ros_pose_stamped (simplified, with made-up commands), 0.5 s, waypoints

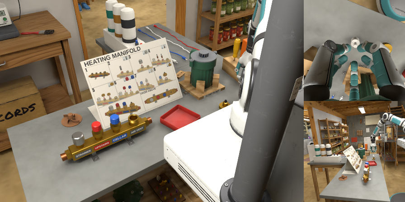R 460 -452 103, 0 1 -100, 60 80 0, 34, tips 0 -25 146, 23 -8 147, 15 21 146, -15 20 146, -23 -8 147. Base. Camera -226 468 783, 70 -41 -59, -53 -85 -4
pose: {position: {x: 0.4598, y: -0.4522, z: 0.1026}, orientation: {x: -0.314, y: -0.949, z: -0.002, w: 0.002}}
gripper: {position: 0.0345}
thumb: {thumb_x: 0.0000, thumb_y: -0.0254, thumb_z: 0.1464}
index: {index_x: 0.0234, index_y: -0.0079, index_z: 0.1465}
middle: {middle_x: 0.0149, middle_y: 0.0206, middle_z: 0.1461}
ring: {ring_x: -0.0148, ring_y: 0.0199, ring_z: 0.1461}
little: {little_x: -0.0235, little_y: -0.0080, little_z: 0.1466}
base: {forward: 0.0000, left: 0.0000, turn_left: 0.000}

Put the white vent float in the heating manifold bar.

pose: {position: {x: 0.4579, y: -0.4501, z: 0.0469}, orientation: {x: -0.314, y: -0.949, z: 0.000, w: -0.001}}
gripper: {position: 0.0343}
index: {index_x: 0.0228, index_y: -0.0080, index_z: 0.1465}
middle: {middle_x: 0.0144, middle_y: 0.0205, middle_z: 0.1461}
ring: {ring_x: -0.0148, ring_y: 0.0197, ring_z: 0.1461}
little: {little_x: -0.0228, little_y: -0.0080, little_z: 0.1466}
base: {forward: 0.0000, left: -0.0001, turn_left: 0.000}
